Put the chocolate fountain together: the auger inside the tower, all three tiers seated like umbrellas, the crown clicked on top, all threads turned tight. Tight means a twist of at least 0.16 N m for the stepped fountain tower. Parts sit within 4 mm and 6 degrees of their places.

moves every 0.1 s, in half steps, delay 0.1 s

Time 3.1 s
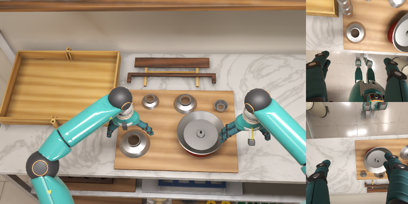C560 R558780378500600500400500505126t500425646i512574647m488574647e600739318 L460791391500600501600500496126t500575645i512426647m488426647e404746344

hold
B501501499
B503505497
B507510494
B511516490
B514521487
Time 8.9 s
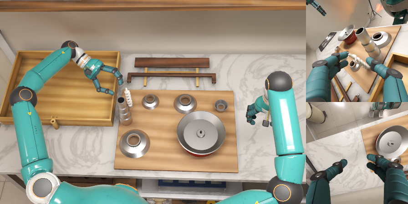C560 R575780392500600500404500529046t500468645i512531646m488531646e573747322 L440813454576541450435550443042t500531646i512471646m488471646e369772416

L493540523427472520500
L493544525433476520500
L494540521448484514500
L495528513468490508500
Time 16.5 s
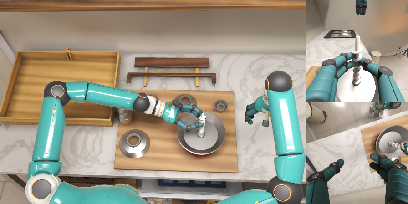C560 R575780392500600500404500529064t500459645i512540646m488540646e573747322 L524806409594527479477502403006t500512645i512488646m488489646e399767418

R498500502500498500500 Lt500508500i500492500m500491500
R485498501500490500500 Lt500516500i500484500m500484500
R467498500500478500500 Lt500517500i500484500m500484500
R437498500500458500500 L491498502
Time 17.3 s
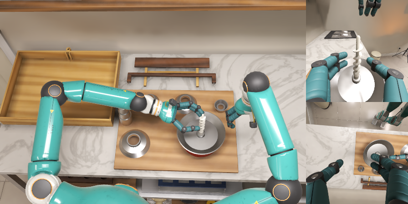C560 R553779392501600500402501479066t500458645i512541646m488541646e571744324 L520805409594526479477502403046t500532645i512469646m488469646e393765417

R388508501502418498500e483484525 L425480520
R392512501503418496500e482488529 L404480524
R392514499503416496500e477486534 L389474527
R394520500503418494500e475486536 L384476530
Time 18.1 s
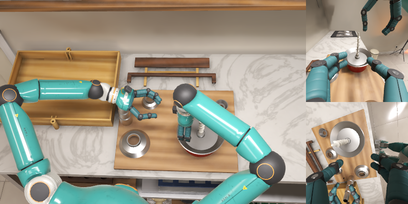C560 R507787392508599511489512401066t500458645i512541646m488541646e558737341 L476796420594525479478503403046t500532645i512469646m488469646e356752403

R397546506516430472500e433482562 L383492536
R398550513519436467500e414478567 L384498539
R398554519524442462500e390478570 L385510537
R400556523525450458500e370482570 L385522537
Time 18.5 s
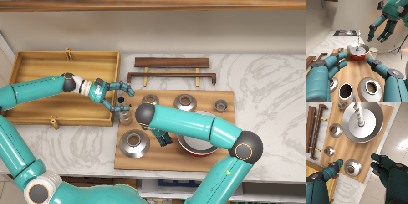C560 R485798395521593530542519412066t500458645i512541646m488541646e540733355 L451795428594525479478502403046t500532645i512469646m488469646e342755393

R402558530527458454500e357502574 L385532535e452534472
R407558537527466454500e350526571 L392540532e459538480
R408560543527472456500 L403544528e471534484
R411558550526478460500 L429534521e483520491
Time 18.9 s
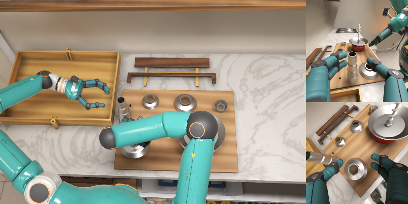C560 R465810402537574555572514432066t500458645i512541646m488541646e506736370 L426802435594526479478502403046t500532645i512469646m488469646e333762388

R414554555524482462500 L457522512e493512497
R419550558521486467500 L480510506
R428544555515490474500
R448530545509494483500
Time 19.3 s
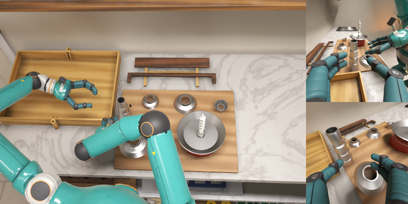C560 R448820413546555570582504443066t500458645i512541646m488541646e483745372 L418806437594526479477502403046t500532645i512469646m488469646e332764388

R470518531506496491500
R487508516
hold
hold
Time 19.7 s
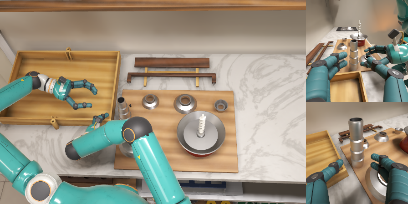C560 R440824420548547574584499445066t500458645i512541646m488541646e472753372 L418806437594526479477502403046t500532645i512469646m488469646e332764388

hold
R507500507
R515504515502500500500
R525516529
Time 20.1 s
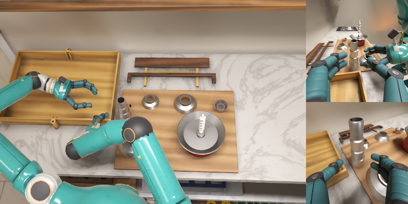C560 R441824421548547574584500445066t500458645i512541646m488541646e473753373 L418806437594526479477502403046t500532645i512469646m488469646e332764388

R528524542t500504500i500496500m500496500
R528526542t500512500i500488500m500488500
R524522535t500512500i500488500m500488500
R516514523t500503500i500498500m500498500
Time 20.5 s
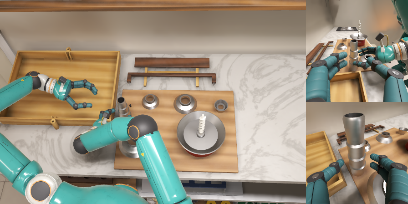C560 R447829429548547574584500445053t500465645i512535646m488535646e477756376 L418806437594526479477502403046t500532645i512469646m488469646e332764388

R508508512t500513497i500490498m500490498
R503504505t500502500i500499500m500499500
Rt500514496i500489498m500489498
Rt500523492i500483496m500483496
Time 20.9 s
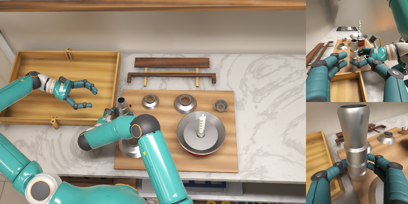C560 R448830432548547574584500445043t500470645i512530646m488530646e478757377 L418806437594526479477502403046t500532645i512469646m488469646e332764388

Rt500527490i500480494m500480494 L500500500
Rt500525491i500481495m500480495
Rt500523492i500482495m500482495
Rt500521493i500484496m500484496
R500492500t500520494
R502482498i500485496m500485496
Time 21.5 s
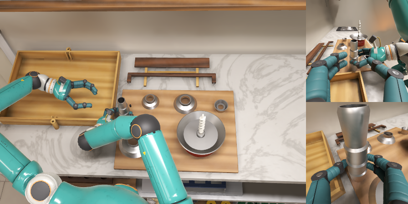C560 R449830432548547574584500445040t500471644i512528646m488529646e478757377 L418806437594526479477502403046t500532645i512469646m488469646e332764388

R503466494500506500500i500485497m500485497
R504452489500512500500t500519495i500486497e501470486
R515428476500518500500e506456481
R527408465500520500500t500517495m500485496e519444477
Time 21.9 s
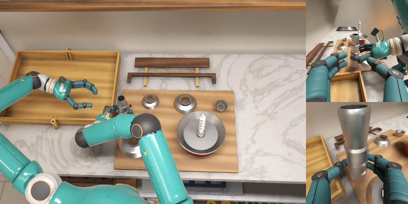C560 R450820429554547570579500439040t500472645i512529646m488529646e479750374 L418806437594526479477502403046t500532645i512469646m488469646e332764388

R538400463500520500500t500516495i500487497m500487497e530434471
R547400466500520500500t500515496i500488497m500488497
R557400470500520500500t500514496i500489497
R566402476500518500500i500489498m500489498
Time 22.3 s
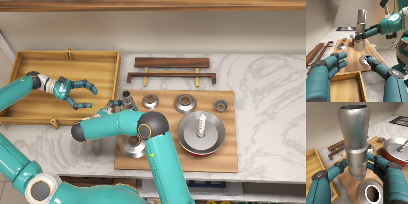C560 R461798421563547562570501428040t500471645i512529646m488529646e488737368 L418806437594526479477502403046t500532645i512469646m488469646e332764388

R573406482500516500500t500513497
R579414483500516498500i500490498e562452463
R586422486498514498500e567456462
R594428488498514498500t500512497m500490498e577464462
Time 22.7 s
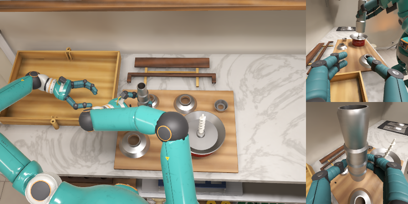C560 R478779417570547554561500421041t500471645i512529646m488529647e503726361 L418806437594526479477502403046t500532645i512469646m488469646e332764388

R600440487500512500500i500491498m500491498e583474463
R607454486500510500500t500511497e587482462
R609464483500508498500e590488458
R612478477500508498500e592496457
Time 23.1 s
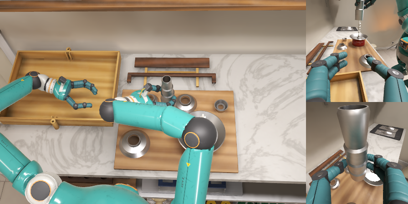C560 R498769414573548549556500417041t500471645i512529646m488529647e517722354 L418806437594526479477502403046t500532645i512469646m488469646e332764388

R609494472500508500500e590502454
R599504471e582508455
R572508475e559510467
R544506482500502500500
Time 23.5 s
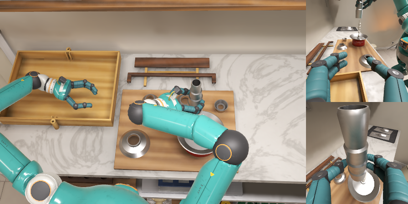C560 R522769408575548546553500415041t500471645i512529646m488529647e540723343 L418806437594526479477502403046t500532645i512469646m488469646e332764388

R520502492
R505502497498502498500
hold
hold
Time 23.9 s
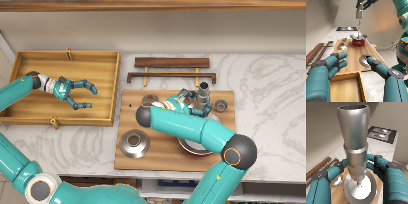C560 R524770407576547545552499415041t500471645i512529646m488529647e541724342 L418806437594526479477502403046t500532645i512469646m488469646e332764388

R502504498500500502500
R505510495499500504500
R505524495
R503538496498500502500
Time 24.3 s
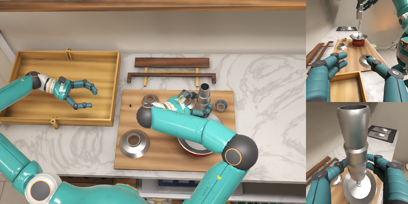C560 R525772406575549545552500415041t500471645i512529646m488529647e543725342 L418806437594526479477502403046t500532645i512469646m488469646e332763388

R502550498
R500558500
R498570500e492516529
R498580500e489520535
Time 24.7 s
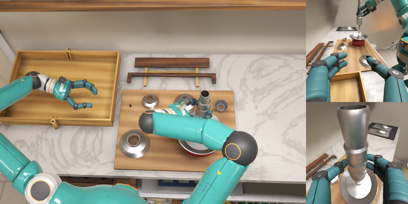C560 R525785406575549545552499415041t500471645i512529646m488529647e542728347 L418806437594526479477502403046t500532645i512469646m488469646e332764388

R498582500e490526541
R498582500500500502500e492530543
R498580500e490532543
R500572498e488532540
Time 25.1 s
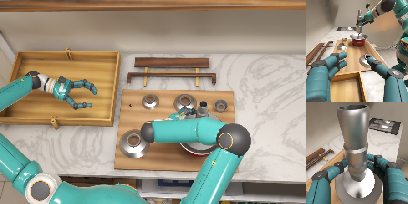C560 R525803406575549545552499414041t500471645i512529646m488529647e540734356 L418806437594526479477502403046t500532645i512469646m488469646e332764388

R500554498
R498532500
R498520500
R500508500500502500500
